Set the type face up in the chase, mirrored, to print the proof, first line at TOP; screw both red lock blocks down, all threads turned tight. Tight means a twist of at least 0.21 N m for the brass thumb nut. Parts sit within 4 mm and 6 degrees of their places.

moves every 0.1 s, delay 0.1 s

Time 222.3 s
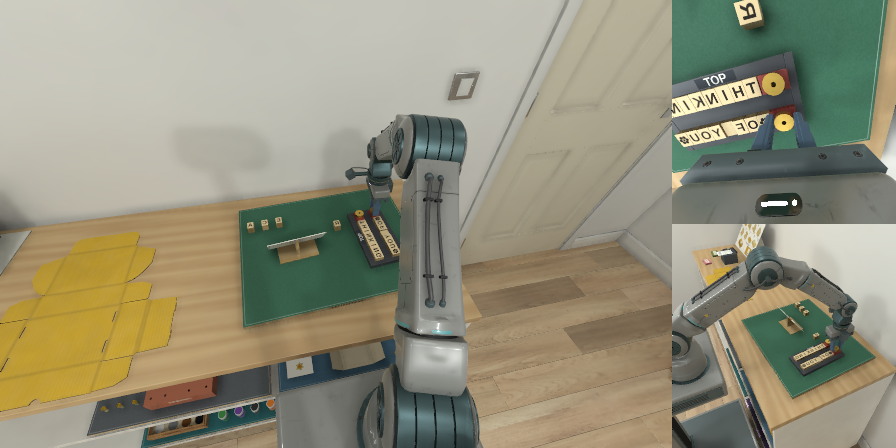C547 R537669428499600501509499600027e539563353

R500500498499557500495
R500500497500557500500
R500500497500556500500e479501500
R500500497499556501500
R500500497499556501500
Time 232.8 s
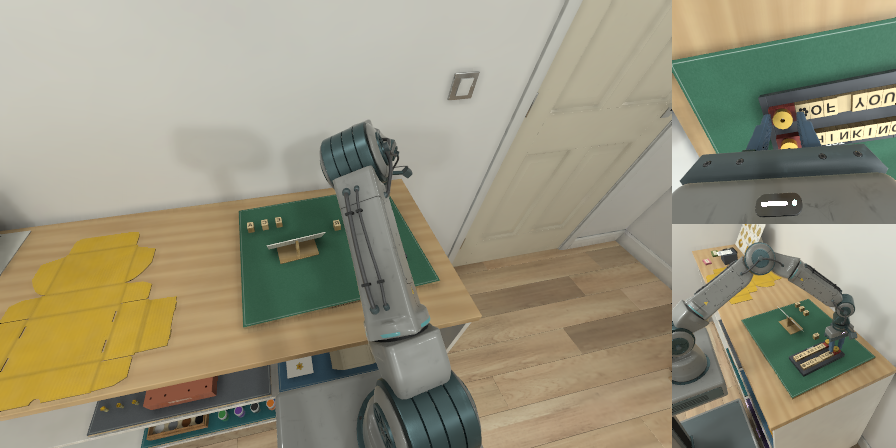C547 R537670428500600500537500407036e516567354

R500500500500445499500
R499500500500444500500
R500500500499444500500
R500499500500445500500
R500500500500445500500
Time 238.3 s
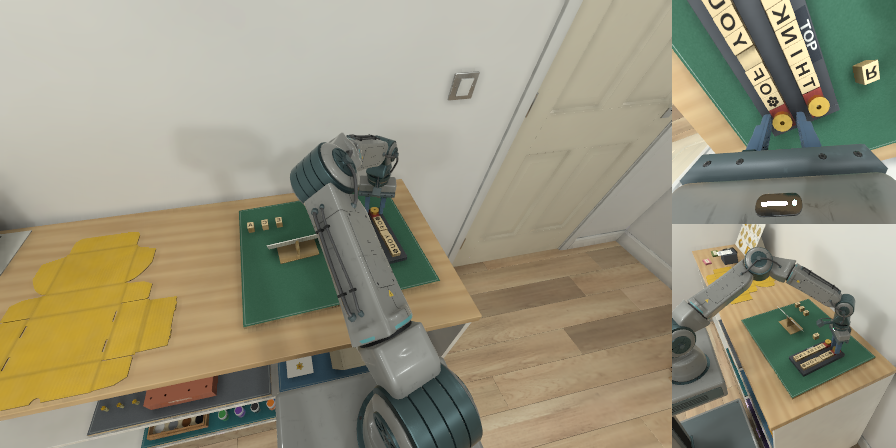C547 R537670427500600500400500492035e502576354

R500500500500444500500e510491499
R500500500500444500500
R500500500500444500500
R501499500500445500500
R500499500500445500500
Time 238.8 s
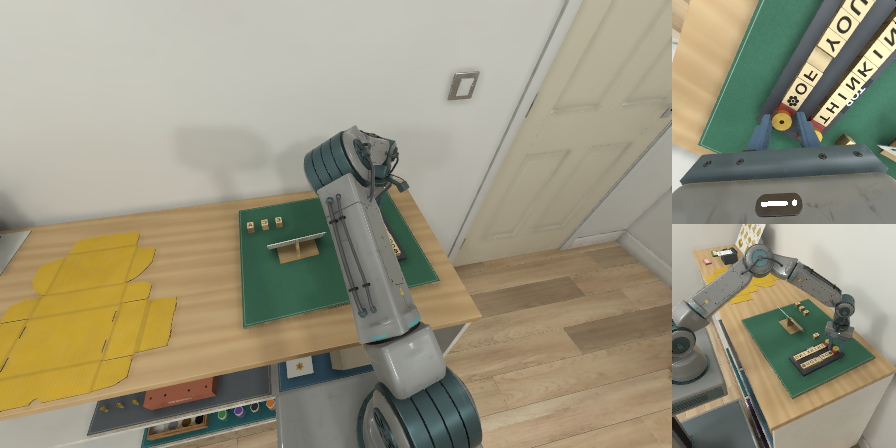C547 R537670427500600500456500410035e509571354

R500500500500444500500
R501500500500444500500
R500500500500445500500
R500500500500445500500e513494499
R500500500500444500500
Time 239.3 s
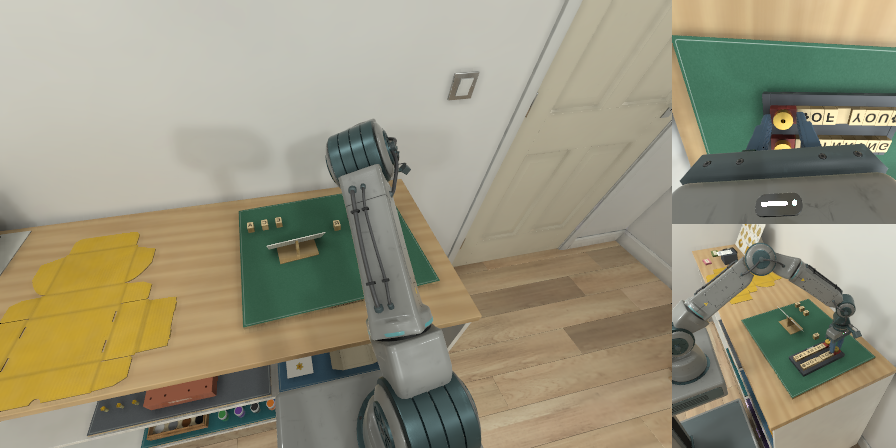C547 R537670427500600500555500416035e517566354

R500499500500444500500
R500499500500444500500
R500500500500445500500
R500500500500445500500
R500500500500444500500
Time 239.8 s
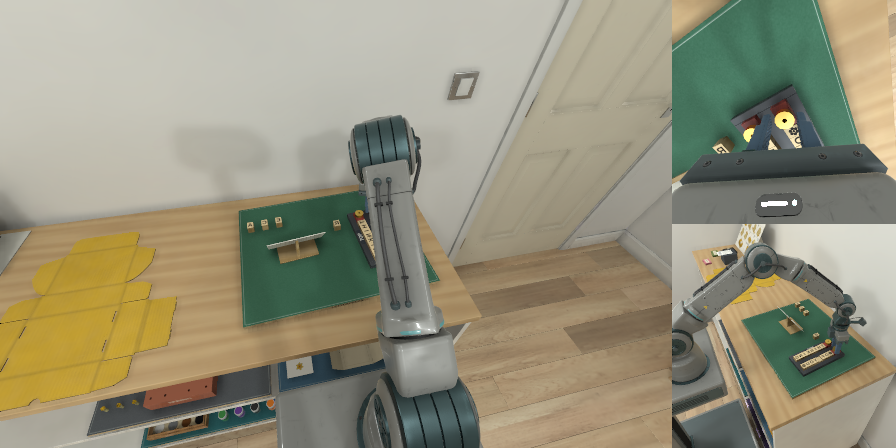C547 R537670427500600500600500505035e527563353

R500500500500444499500
R500500500500445499500
R500500500500445500500
R501500500500444500500
R500499500500444500500e514500500
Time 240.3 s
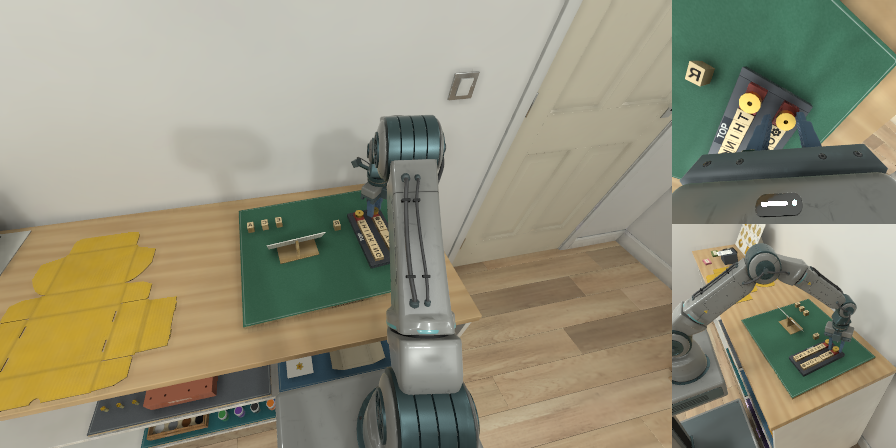C547 R537670427500600500546500589035e537563353

R499499500499445500500
R500500500500445499500
R501501500500448500500
R500500500500467500500
hold
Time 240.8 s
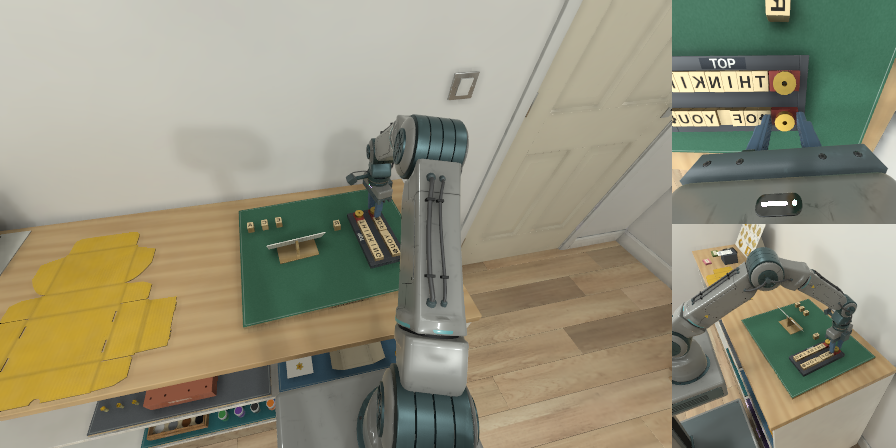C547 R537670428500600500451500587035e544563353

hold
hold
R500500499500523500488
R500500499500546500500
R500500499500555500500
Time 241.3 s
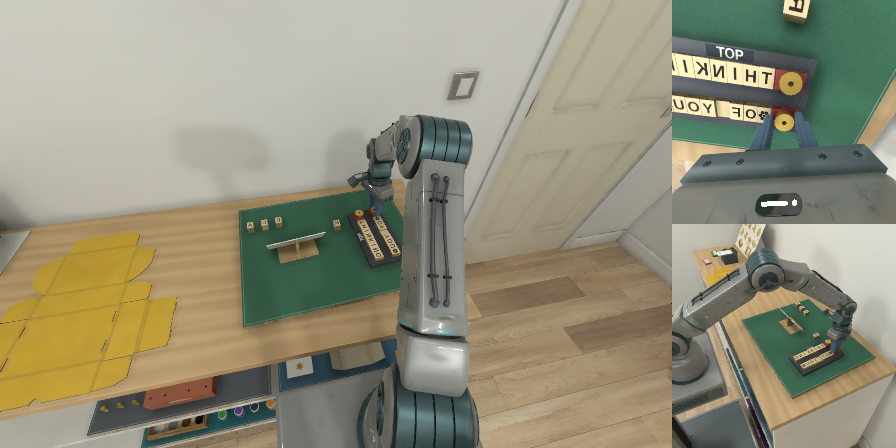C547 R537670428500600500468500595027e541563353

R500500499500557501500
R500500499500557501495
R500500498500556500500
R500500498500556500500
R499500498499557500500
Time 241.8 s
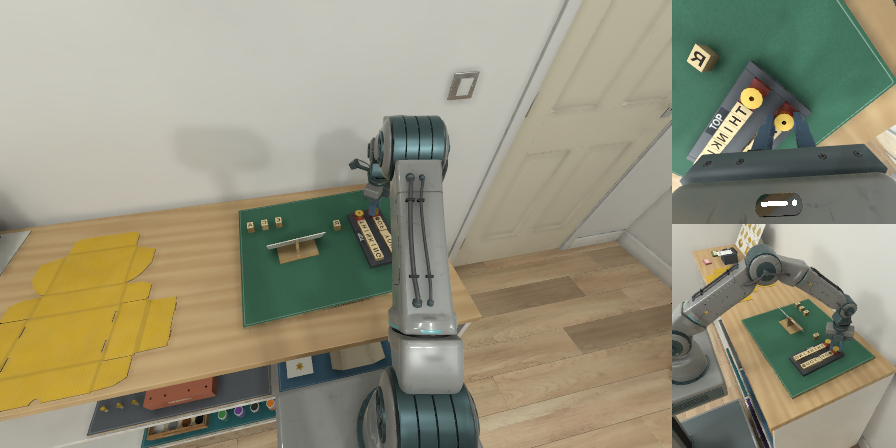C547 R537670428500600501565499576026e532563353

R499500499499557501500
R499500499500556501500e479503500
R499500499500556500500
R499500499500556500500
R499500499500556500500
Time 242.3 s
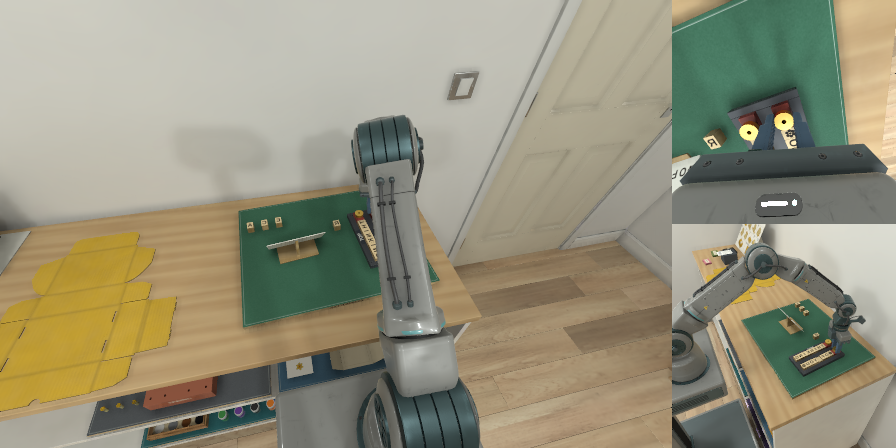C547 R537670428500600501598500481025e522565353

R499500499500556500500
R499500499500556501500
R499500498500556501500
R499500498500556501500
R499500498500556500500
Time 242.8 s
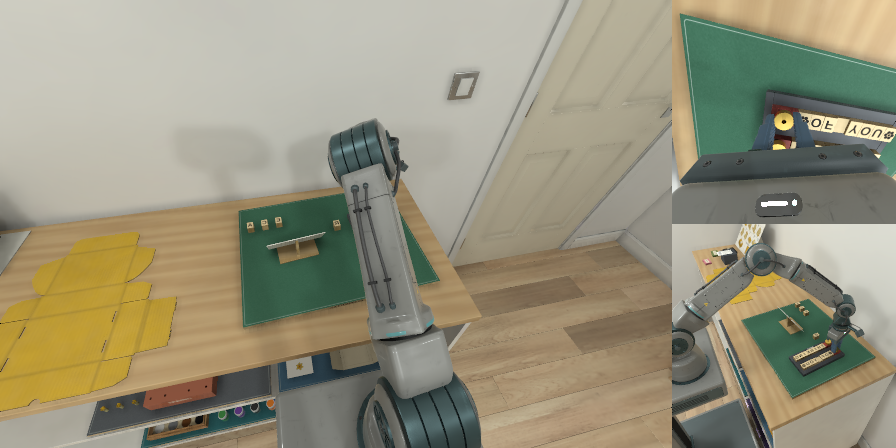C547 R537670428500600500533500406025e514568353

R499500498500556500500
R499500498500554501500
R501500499500493500500
R501500499
hold
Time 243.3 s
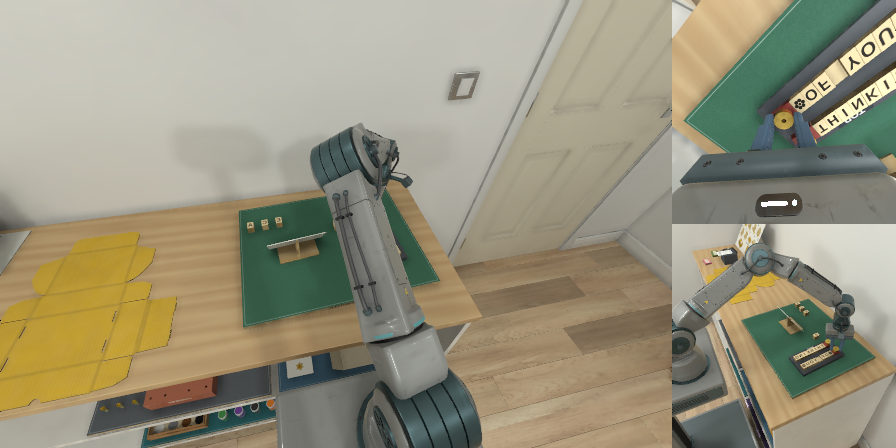C547 R537670428500600501486501401026e511569354

hold
hold
R499500498500500500490
R499500498499501500490
R499500498499504501490
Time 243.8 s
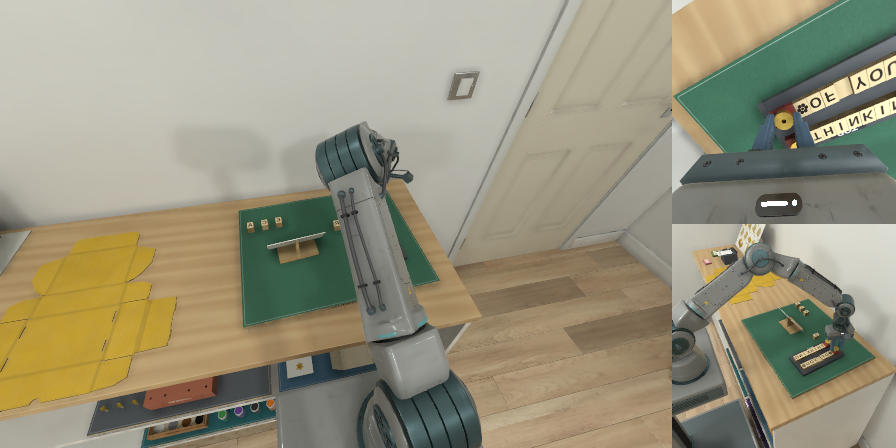C547 R537670428501600501489501401025e511569354

R499500498499507501500
hold
R499500498499503500500
hold
hold
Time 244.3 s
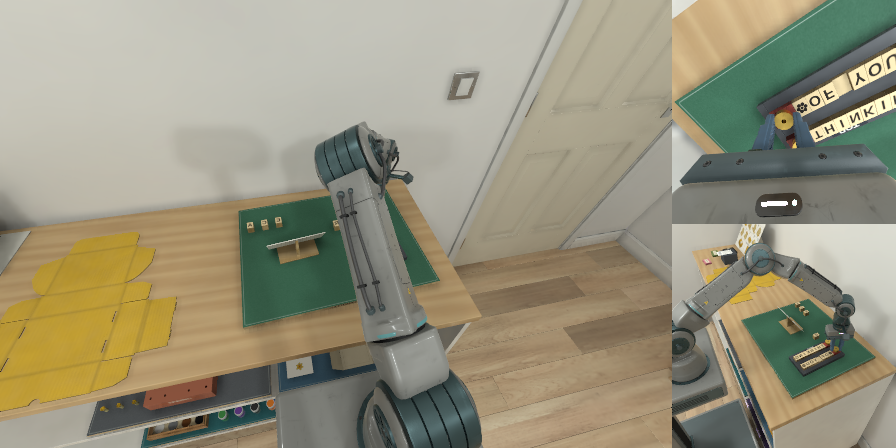C547 R537670428500600500483500401025e511570354

hold
hold
R500500500500500500500
hold
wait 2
R500500500500500500511
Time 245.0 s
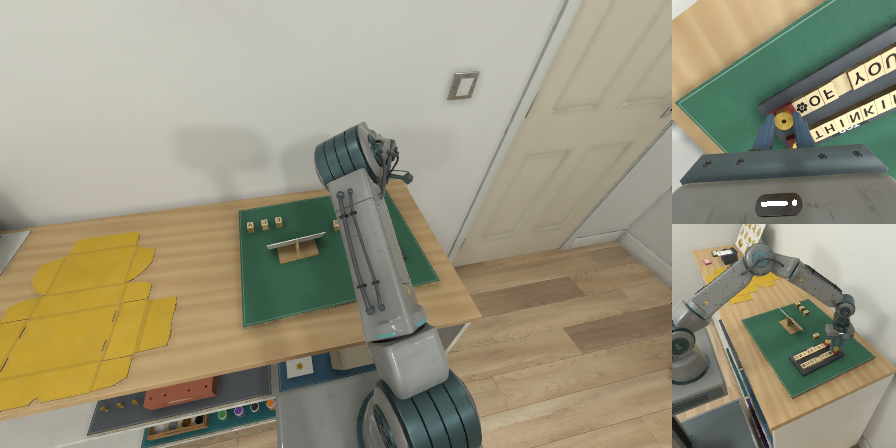C547 R537670428501600500483500401025e511570354

hold
hold
hold
R500496499
R499488497500501500500
R499476493500501501519
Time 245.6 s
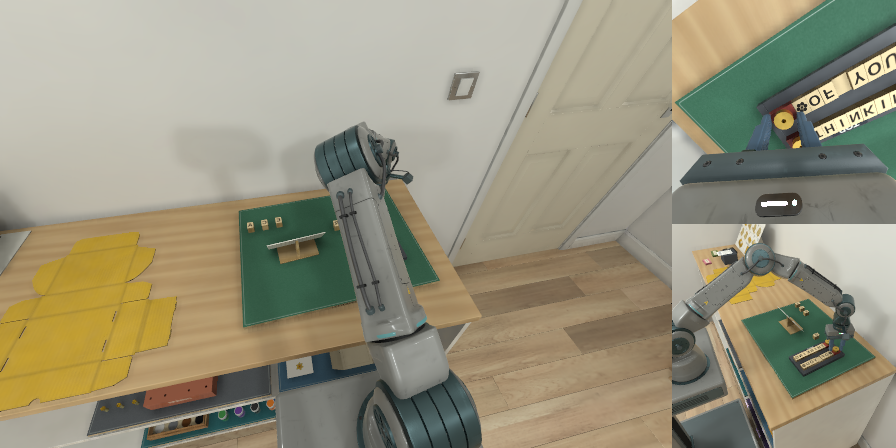C547 R537669428501600500483500402036e511568353

R500460484
R501450473500500500540
R499446461500500500526
R499452459499500500510
R500465468
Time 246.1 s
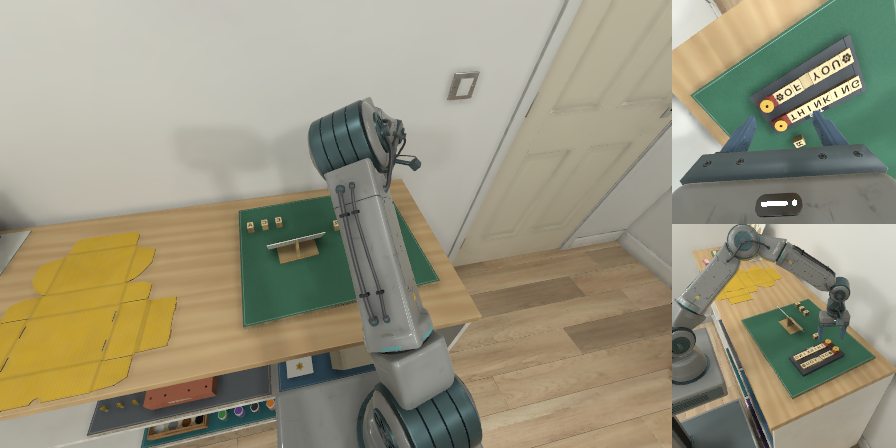C547 R536645414500600501482501402086e510548336

R501479481
R500491492
hold
hold
hold
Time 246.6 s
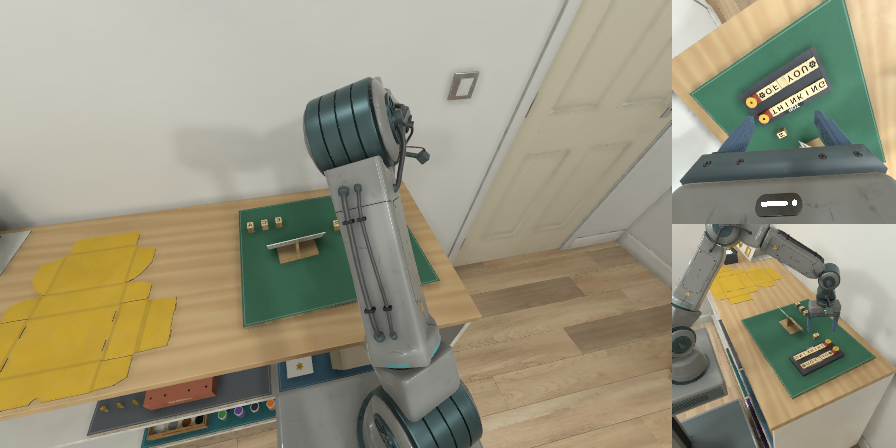C547 R536637407500600500482500402086e510543331

hold
hold
hold
hold
hold
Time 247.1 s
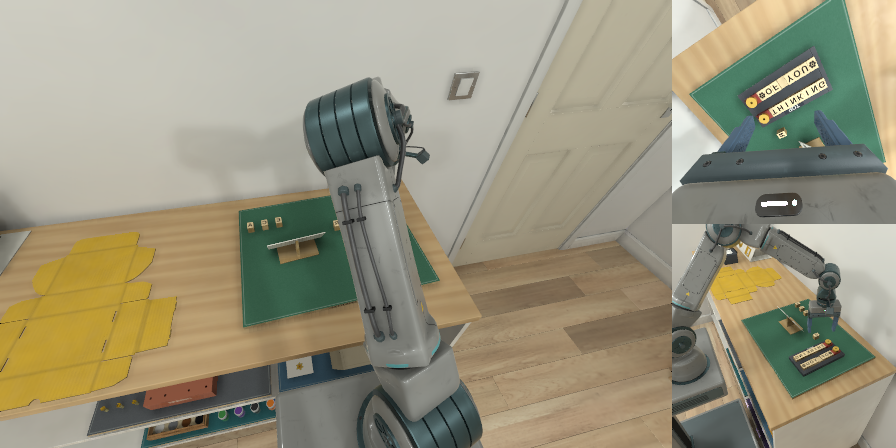C547 R536638407500600500482500402086e510543331

hold
hold
hold
hold
hold
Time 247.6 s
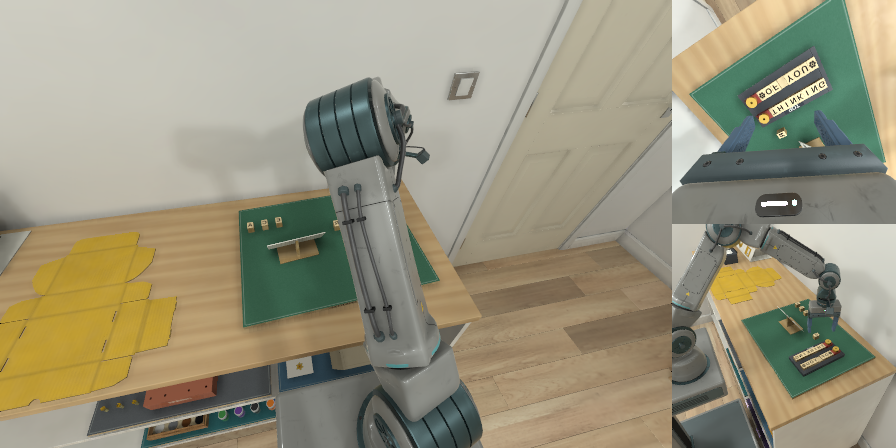C547 R536638407500600500482500402086e510543331

done
